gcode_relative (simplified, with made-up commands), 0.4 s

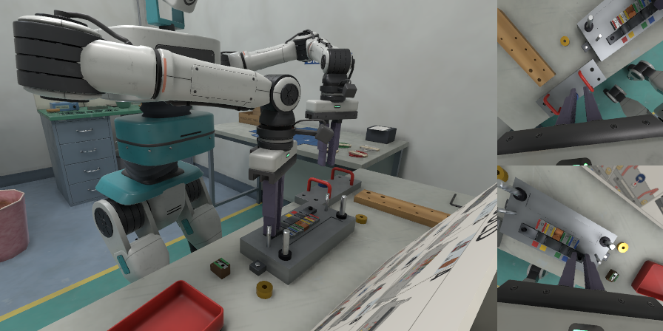R 475 -113 57, 0 0 -100, 15 -99 0, 17. L 478 180 119, 0 0 -100, -64 -77 0, 18. Base. Camera 699 -528 344, -53 78 -32, 82 57 1

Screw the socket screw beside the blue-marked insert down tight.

T1 G91 G1 X0.8 Y-0.4 Z0.3 A0.1 B0.0 C36.6 S0.3
